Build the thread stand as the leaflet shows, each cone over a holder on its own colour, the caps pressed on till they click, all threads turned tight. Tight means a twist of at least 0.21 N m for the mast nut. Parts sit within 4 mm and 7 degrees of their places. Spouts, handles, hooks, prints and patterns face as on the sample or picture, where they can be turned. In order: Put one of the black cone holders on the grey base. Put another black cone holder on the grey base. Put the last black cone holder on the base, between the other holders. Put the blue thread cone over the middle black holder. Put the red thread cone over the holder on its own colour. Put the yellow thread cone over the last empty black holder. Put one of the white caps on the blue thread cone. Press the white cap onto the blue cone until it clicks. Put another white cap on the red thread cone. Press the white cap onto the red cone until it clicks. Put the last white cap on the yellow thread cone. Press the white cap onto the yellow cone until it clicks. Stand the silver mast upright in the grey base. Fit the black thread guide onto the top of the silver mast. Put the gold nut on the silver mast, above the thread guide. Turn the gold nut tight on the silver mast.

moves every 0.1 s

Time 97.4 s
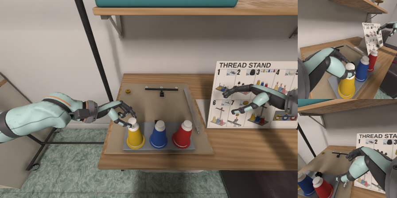C545 R566569312424564508511500599060t513503605i518575605m503576605e621596241 L487585306572564473465500406014t514479604i512442605m505463556e380565265 E500531

L501499499
hold
hold
hold
L499501498499500500500
L499505498498500501500
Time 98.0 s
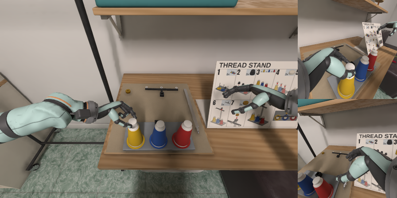C545 R566569312424564508511500599060t513503605i518575605m503576605e621596241 L487585306572564472465499406014t514479604i512442605m505463556e381566265 E500531

L500506499
L500505499
L500504499t499496499
L500504499
hold
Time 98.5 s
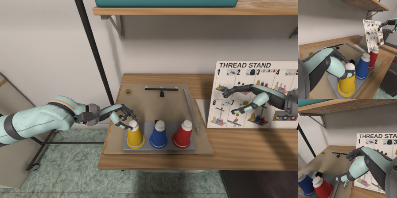C545 R566569312424564508511500599060t513503605i518575605m503576605e621596241 L487589306571564472465498406014t513479604i512442605m505463556e381567265 E500531

hold
hold
L500499499500499500500t500498500i501502500
Lt500500501i500501500
Lt500501500i500499500
L500498499t500502500i500498500
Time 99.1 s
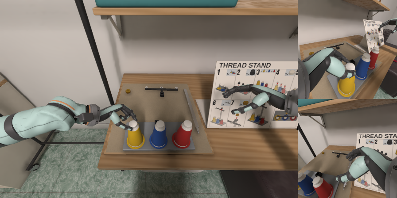C545 R566569312424564508511500599060t513503605i518575605m503576605e621596241 L487589306571564472466498406016t513480605i513441605m505463556e381568265 E500531

L499491498i500497500
L499484496t500503500i500497500
L497487490t500505500i500496500m500501502
L494494484m500501504
L495501486m500500505
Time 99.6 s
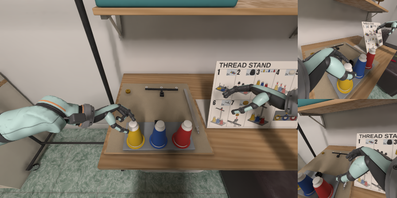C545 R566569312424564508511500599060t513503605i518575605m503576605e621596241 L486584303571564472466498406022t513484605i513436605m505463558e379564263 E500531

L497505492i500499500m500500504
L499506497
L500507499500501500500
L500510499m500500501
L500512499
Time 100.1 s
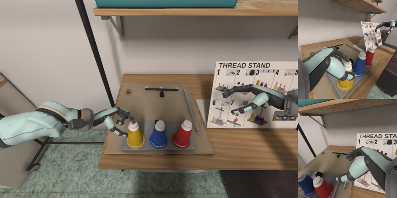C545 R566569313424564509511500599060t513503605i518575605m503576605e621596241 L485587301572564473465499406024t513485605i516435605m505463562e378565262 E500531

hold
L501509499
Li495501500
Li494501500
L501507499
L502498499i493501500
